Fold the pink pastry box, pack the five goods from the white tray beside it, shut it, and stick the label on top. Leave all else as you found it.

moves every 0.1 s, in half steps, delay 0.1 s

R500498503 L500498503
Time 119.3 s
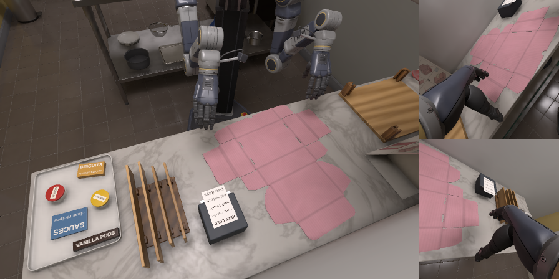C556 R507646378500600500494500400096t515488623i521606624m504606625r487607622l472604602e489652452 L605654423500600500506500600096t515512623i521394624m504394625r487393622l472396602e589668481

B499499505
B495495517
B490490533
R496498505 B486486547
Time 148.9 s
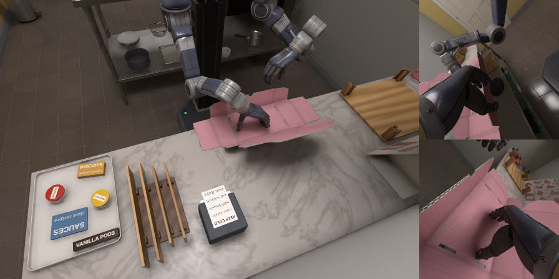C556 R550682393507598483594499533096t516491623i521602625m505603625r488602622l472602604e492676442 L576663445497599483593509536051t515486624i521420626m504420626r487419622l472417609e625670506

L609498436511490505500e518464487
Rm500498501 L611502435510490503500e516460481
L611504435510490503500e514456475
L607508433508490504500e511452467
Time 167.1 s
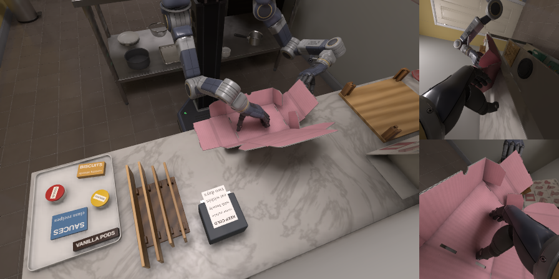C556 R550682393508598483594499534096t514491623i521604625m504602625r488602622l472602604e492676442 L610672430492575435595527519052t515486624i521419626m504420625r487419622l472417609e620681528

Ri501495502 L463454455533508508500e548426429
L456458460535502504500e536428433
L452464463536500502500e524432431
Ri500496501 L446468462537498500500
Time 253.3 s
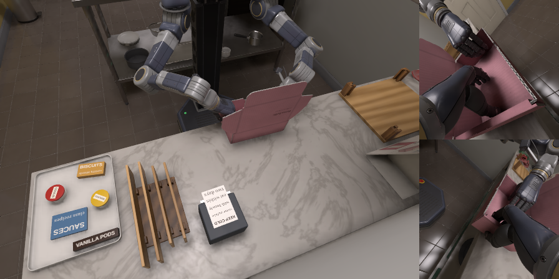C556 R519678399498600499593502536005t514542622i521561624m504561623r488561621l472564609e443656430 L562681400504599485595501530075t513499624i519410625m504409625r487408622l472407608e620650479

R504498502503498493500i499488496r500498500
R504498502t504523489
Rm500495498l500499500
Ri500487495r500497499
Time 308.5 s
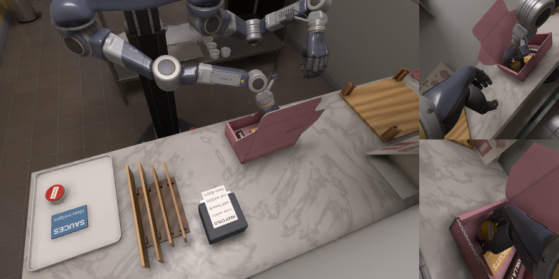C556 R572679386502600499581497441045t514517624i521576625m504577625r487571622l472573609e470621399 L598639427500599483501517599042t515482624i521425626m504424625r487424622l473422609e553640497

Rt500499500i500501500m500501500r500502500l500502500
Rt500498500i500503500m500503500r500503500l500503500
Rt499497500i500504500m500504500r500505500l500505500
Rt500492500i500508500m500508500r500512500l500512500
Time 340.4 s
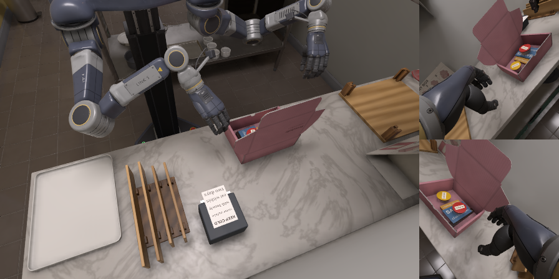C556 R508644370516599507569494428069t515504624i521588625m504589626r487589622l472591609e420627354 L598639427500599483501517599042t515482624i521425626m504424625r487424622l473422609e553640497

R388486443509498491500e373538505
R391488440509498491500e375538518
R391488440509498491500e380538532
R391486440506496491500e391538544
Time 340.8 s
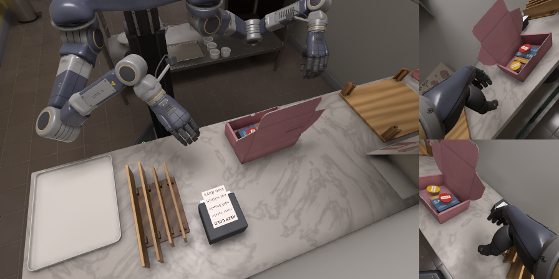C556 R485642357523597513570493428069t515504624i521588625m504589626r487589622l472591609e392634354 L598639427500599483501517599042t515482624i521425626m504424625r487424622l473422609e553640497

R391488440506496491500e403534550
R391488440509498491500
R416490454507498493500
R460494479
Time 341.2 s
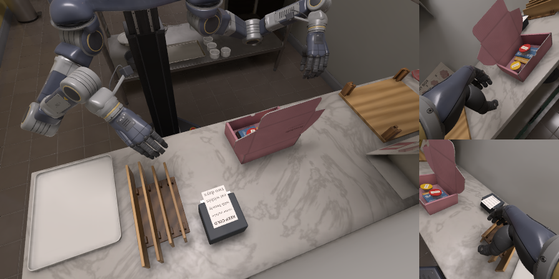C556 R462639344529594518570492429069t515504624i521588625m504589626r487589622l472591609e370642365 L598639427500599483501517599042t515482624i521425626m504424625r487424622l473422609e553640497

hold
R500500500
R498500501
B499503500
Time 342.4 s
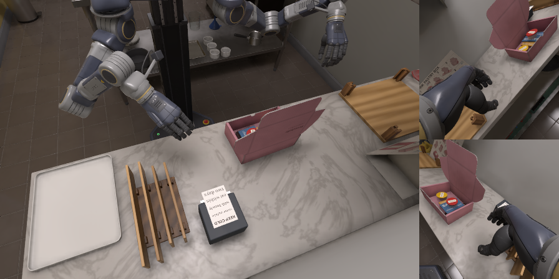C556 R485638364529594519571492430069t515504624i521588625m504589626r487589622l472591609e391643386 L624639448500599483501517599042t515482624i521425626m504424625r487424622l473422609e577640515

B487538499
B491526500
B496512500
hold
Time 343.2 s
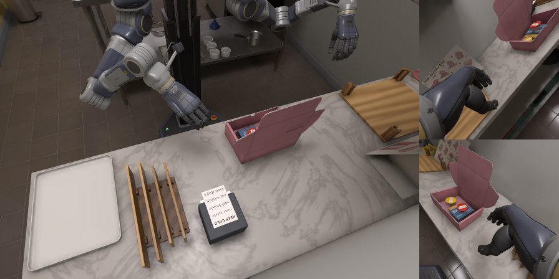C556 R496639372530593519570492430069t515504624i521588625m504589626r487589622l472591609e405644398 L635639456500599483502517599042t515482624i521425626m504424625r487424622l473422609e592640526

hold
hold
hold
R510502476509506489500t500507500i500493500m500493500r500494500l500493501 L486500456498494518500t500495500i500505500m500505500r500505500l500505500
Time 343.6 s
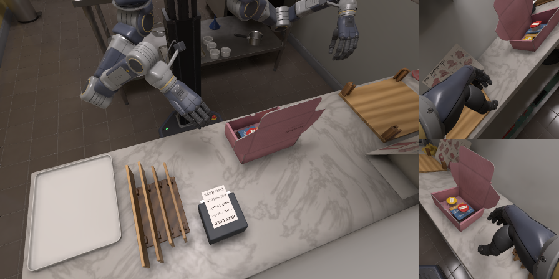C556 R497639373530594519571492430069t515504624i521588625m504589626r487589622l472591609e405643398 L636639457500599483501517599042t515482624i521425626m504424625r487424622l473422609e592640526

R522504452521514478500t500512500i500488500m500488500r500489500l500487501 L476502414497488537500
R527508441525516473500t500512500i500488500m500488500r500489499l500488500 L472504395497486544500
R526508440522516472500t500511500i500488500m500487500r500488499l500490499 L470502396497486544500t500495499i500503499m500501500e527498449
R525506443523516474500t500509500i500495500m500494500r500495500l500497500 L468500397497486544500t500499500i500501500m500501500l500501500e524498448
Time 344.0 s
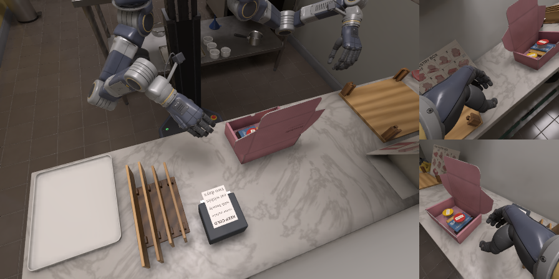C556 R503639363546584528563492422046t515516624i521576625m504577626r488578622l473578609e409648399 L630640438475595480489517598033t515477624i521430625m504429625r487429622l473427609e596641518

R525504445523516474500t500502500i500495500m500495500r500495500l500496500 L468502400496486542500t500496500i500502500e519504444
R526506444522516472500t500503500r500497500 L469504399496486542500t500493499i500504500m500502500
R526508444522516472500t500501500 L469504399496486542500t500501500i500499500m500501500
R529508447521516475500t500507499i500496499m500497499 L469504399496486542500
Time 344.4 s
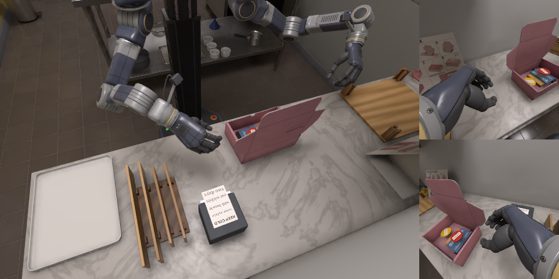C556 R510640351565567536552495415034t515521624i521570625m504570626r488572621l473573609e414652399 L623640416448582475474513596025t515471624i521433625m504431625r487429622l473427609e601641506

R531506453520516476500t500501500i500499500m500499500 L468506400496484542500m500499500
R533504471514512482500t500501500i500501500e524504495 L468506400496484542500e499512444
R536502492509506489500m500501500e518500494 L466504404496486540500e499510447
R536498506 L460502423497490530500e494514457
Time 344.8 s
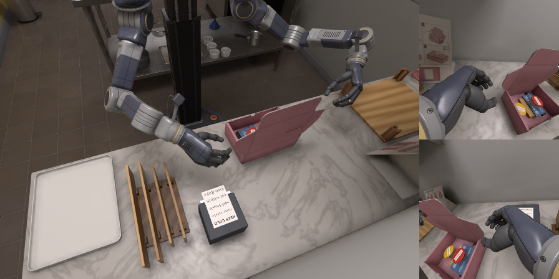C556 R517641342577553537544499410030t515524624i521569625m504569626r488571621l473573609e420654399 L616641395430563467462505592031t515476624i521430625m504430625r487429622l473428609e601644493

R534498513 L455502444498494518500
R530498515500502500500 L453500462499496508500
R529498516 L452498471
R529498516 L453498475
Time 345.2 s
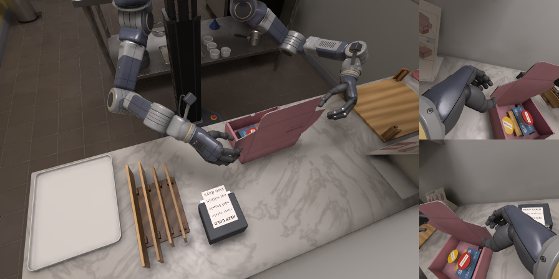C556 R526641344578550537542500409031t515524624i521570625m504570625r488571621l473573609e424654398 L606641381422551463457500590031t515476624i521430625m504430625r487429622l473428609e600647486

R529500513 L455498478
R519500509 L472498488
hold
L498498501
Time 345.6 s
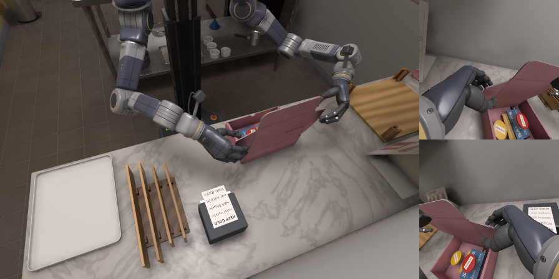C556 R531641346578550537542500409031t515524624i521570625m504570625r488571621l473573609e427654397 L599641377422551463457500590031t515476624i521430625m504430625r487429622l473428609e598649484

L498498501
Rt500504500i500496500m500496500r500496500l500496500 Lt500497500i500504500m500504500r500504500l500504500
Rt500505500i500495500m500495500r500495500l500495500 Lt500496500i500505500r500505500l500505500
Ri500495500m500495500l500495500 Li500505500m500505500r500505500l500505500
Rt500504500i500495500m500495500r500495500l500495500 Lt500496500i500505500m500505500r500505500l500505500
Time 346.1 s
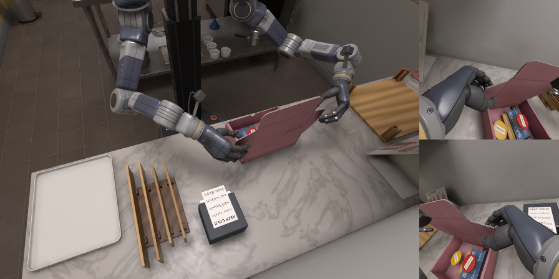C556 R531641346578550537542500409024t515528624i521566625m504566625r488567621l472569609e427654397 L599641376422551463457500590025t515473624i521434625m504433625r487433622l473431609e598649484

Rt500504500i500495500m500495500r500495500l500495500 Li500505500m500505500r500505500l500505500
Rt500504500i500495500m500495500r500495500l500495500 Lt500497500i500505500m500505500r500505500l500505500
Rt500504500i500495500m500495500r500495500l500495500 Lt500497500i500505500m500505500r500505500l500504500
Rt500504500i500495500m500495500r500495500l500495500 Lt500497500i500505500m500505500r500505500l500504500
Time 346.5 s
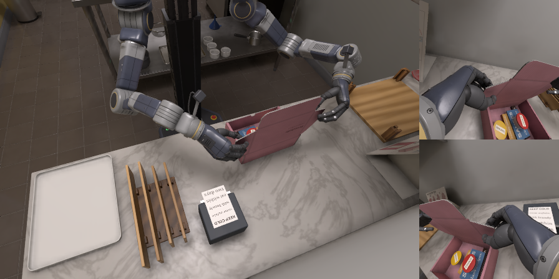C556 R531641346578550537542500409014t515532624i521561625m504561625r488562621l472564609e427654397 L599641376422551463457500590016t515470624i521439625m504438625r487438622l473437609e598649484

Rt500504500i500495500m500495500r500495500l500495500 Lt500496500i500505500m500505500r500505500l500504500
Rt500504500i500494500m500495500r500495500l500495500 Lt500496500i500506500m500505500r500505500l500504500
Rt500504500i500494500m500495500r500495500l500495500 Lt500496500i500506500m500505500r500506500l500504500
Rt500505500m500496500r500495500l500495500 Lt499496500i500500499m500505500l500505500
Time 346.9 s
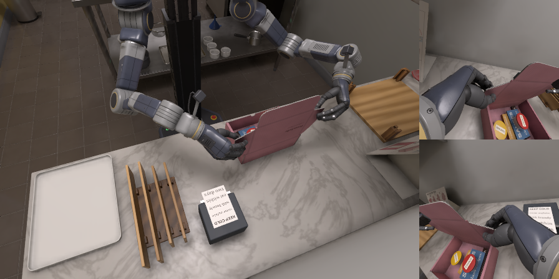C556 R531641346578550537542500409004t515536624i521555626m504555626r488556622l472557609e427654397 L599641376422551463457500590006t516466624i521445626m504445625r487444622l473442609e598649484

Rt500505498i499497498m500499499r500493500l500494500 Lt499496500i500499499l500504500
Rt502518493i499491496m500496497 Lt500498500m500501500
Rt503529486i499486493m500493495r501496498 Lt501489496i499509498m500503498r500505500l500505500
Rt504531484i499485493m500493496r501494497l501499500 Lt503478491i499516495m500507496
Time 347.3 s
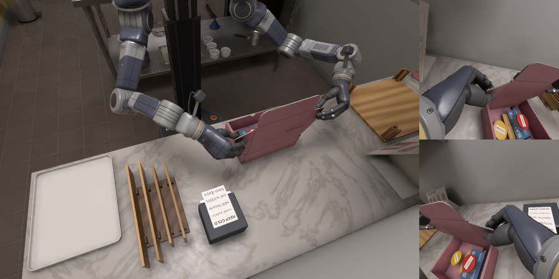C556 R531641346578550537542500409000t515538624i521552625m504552625r487550623l472550609e427654397 L599641376422551463457500590002t515463625i521445625m504447626r487448622l473447609e598649484

Rt504531485i498484493m500492497l501499500 Lt504470485i498520492m501510494r501506497
Rm501493497r501495498 Li498518492m501509495r502507497
Rt503530485 Lt503469485i497518492
Ri499483492r501495498 Lt503470485m500508496r501505498
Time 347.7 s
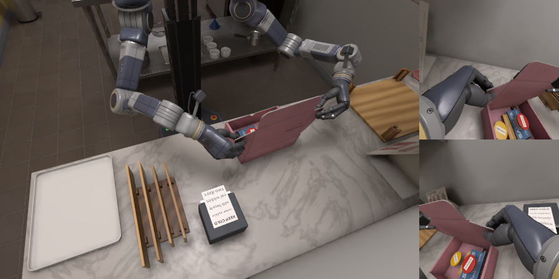C556 R531641346578550537542500409000t515539624i520552625m504551625r487550622l473549609e427654397 L599641376422551463457500590000t516461624i522449626m505449625r487451622l473451609e598649484

hold
hold
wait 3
Rr501494497
R498498504500502500500 L497500502502498499500
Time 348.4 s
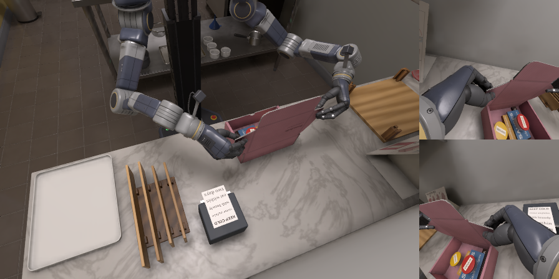C556 R530641346578550537542500409000t517539624i525551625m505551625r487550622l473549609e427654397 L599641376422551462457500590000t516461624i520449626m504450625r487452622l473451609e598649484

R494498509498514501500 L492500506502486499500e497504520
R490498517498528501500 L485500510503474498500
R492498523500534503500 L482500516503468498500
R495498523500536503500 L482500516502466496500
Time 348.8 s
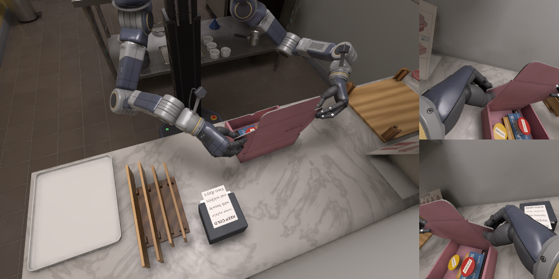C556 R530641347581551528532500405000t517539624i525551625m505551625r486549622l473549609e425656400 L598641377427552455448500585000t516461624i520449626m504450625r487451622l473451609e597651488

R499498523500536503500t501530485i495483492r502493497 L480500514503466498500
R503498525500536503500e519516513 L479500512503466498500t503471485i499519491m501507496r502506497
R506498525501538504500 L478502511503466498500
R507500527501538504500t503530485i500484492r503491496 L477502509503466498500
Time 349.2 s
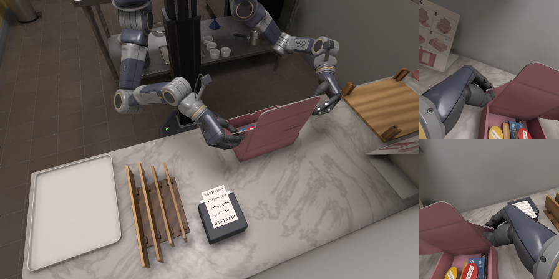C556 R529641351585553505506500400000t515539624i520551625m505551625r486550622l473549609e427661404 L596641379442554439428500569000t515461624i520449626m504449625r487451622l473451609e593655495

R509500526501538504500 L474502509504468499500e485516496
R512502523502536503500 L473502507504468499500e486514488
R514502522502536503500 L473502504504466499500e485516476
R514502522502536503500r501494496 L474502501504466499500e488514467
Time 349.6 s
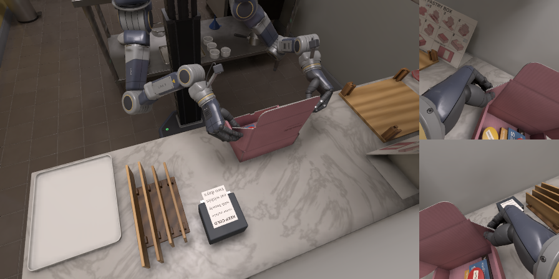C556 R530641354581556481478499403000t514540624i517552625m505551625r488549622l473549609e435663405 L593641381460556428413501549000t516461623i520448626m505449625r488451622l473451609e589659495

R517502520502538503500 L473502500504468499500e493510459
R518502519503538505500 L472502498504468499500e496506454
R518502519503536505500i503482492m500494497r500496498 L472502498506468501500e499500447
R520502518502536503500 L473502497504468502500e501494440
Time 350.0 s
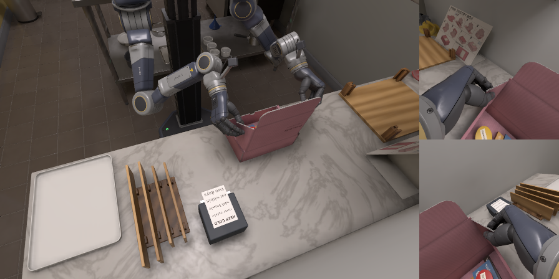C556 R532641357571558460451500413000t515540624i517552625m505551625r489548621l473549609e447660403 L590640382481558421403501524000t516461623i520448626m505449625r488452622l473451609e587662487

R520502515504536502500 L474504494504466499500e502490434
R520502515504534502500 L475502493504470499500t502472486i499521490m500507497r500504498
R515502511502520503500 L481502494504482502500
R509502506501502502500 L490504497501496502500
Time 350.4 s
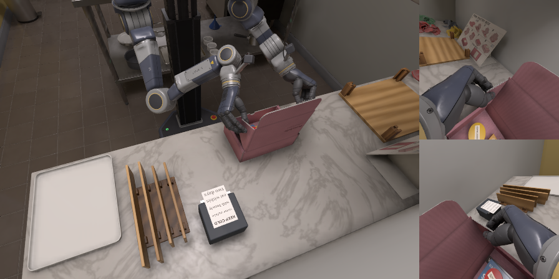C556 R534641359557560443429500429000t516540624i519553626m505552625r488547621l473549609e461655402 L586640381501560420400501500000t516461623i520448626m505449625r488453622l473451609e587660475

R498502501502484499500 L500504500500516500500
R490504497500468497500 L508506501498532501500
R487504492498460497500 L514506502500538503500
R487504489498460497500e429524504 L516504501500540503500e504502561
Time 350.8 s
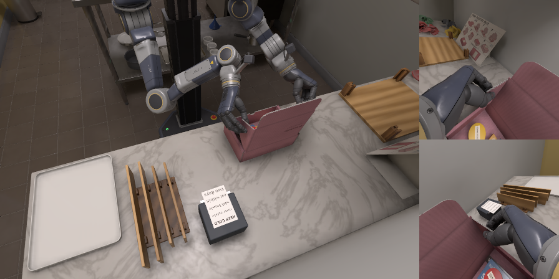C556 R534641359561559447435500424000t516540624i519554626m505552625r488547621l473549609e458656402 L587640381495559420400501507000t516461624i520448626m504450625r487453621l473451609e586662479

R489502488499460498500t501528486i500480491m500493497r500498499 L516504498497540502500e507496559
R490502485500460497500 L516504498497540502500
R490502485499460496500 L515504497497540502500
R491502484499462496500 L517504496497538502500
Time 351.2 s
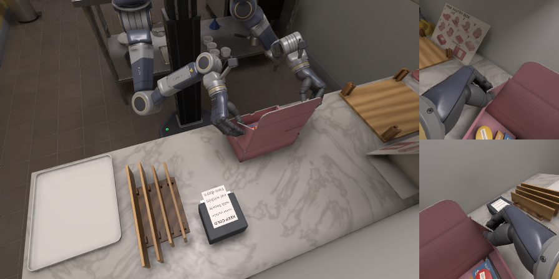C556 R532641357573558464456499410000t516540624i520553626m504551625r488547620l473549609e444661403 L590640381475558422405500531000t516461624i520448626m504450625r487453621l473451609e588661491

R492502486499466496500 L515504494497534502500
R493500487499470496500 L513502493498530501500
R497500492499482498500 L508502497498518501500t501471486i499521490r501502499
hold
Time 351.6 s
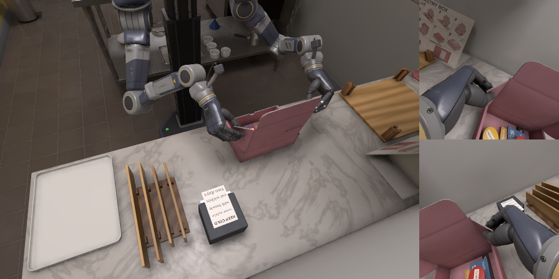C556 R530641354582555486483500401000t516540624i521553626m504551625r487547620l473549609e434663406 L594641380453555431418501557000t516461624i520449626m504450625r488453621l473451609e591658496

L498502501501502502500
hold
Rt500529485i498482491m500495497
Rt499523490i499486494m500496498r501498499 L496500501t500477491i498515493m500504498r500501499
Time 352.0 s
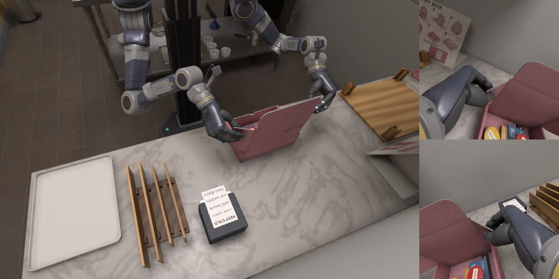C556 R530641354583555488486499401000t516540624i521553626m504551625r487547621l473549609e433663406 L594641380450555433420500559000t516462624i521449626m504450625r488453621l473451609e591657496

Rt499508497i499495498m500499499r500499500 Lt500492497i500505498m500501499r500501500
Rt500499500i499501500m500501500r500501500l500501500 Lt500501500i502499500m500499500r500499500l500499500
Rt500498500i499502500m500502500r500502500l500503500 Lt501502500i503498501m500498500r500498500l500497500
Rt500497500i500503500m500504500r500504500l500504500 Lt500503500i501497500m500497500r500496500l500496500
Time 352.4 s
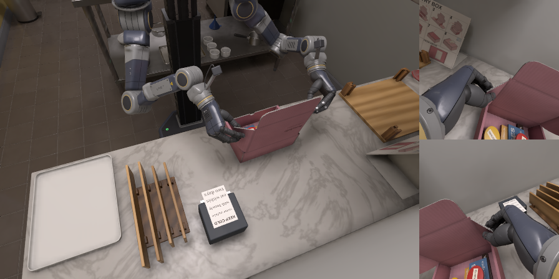C556 R530641354583555488486500401000t517537624i521554626m504552625r487548621l473550609e433663406 L594641380450555433420500560000t516464624i521447626m504449625r488452621l473450609e591657496

Rt500497500i500504500m500505501r500505500l500505500 Lt500504500i500496500m500496500r500495500l500495500
Rt499489500i500513500m500512500r500515501l500515500 Lt499511500i500487500m500486500r500486500l499485500
Rt499482500i499518500m500516500r500525501l499521500 Lt499518500i500475500m500480500r500474501l500481501
R496498501t499480500i499521500m500518500r500526501l500526500 Lt499520500i500477499m500479500r500474500l498476501
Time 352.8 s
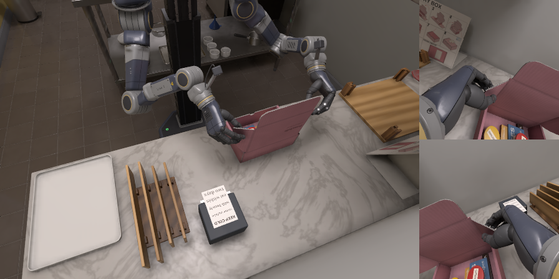C556 R530641354583555488486500401010t517533624i521559626m504558625r487555621l473556609e433663406 L594641380450555433420500560011t516468624i521442626m504443625r488446621l473443609e591657496

Rt499486500m500514501l500516500 Lt500512500i500486499m500484500r500482500l500484500
Rm500511500l501510499 Ll500489499
Lt500501500
Rl500502500
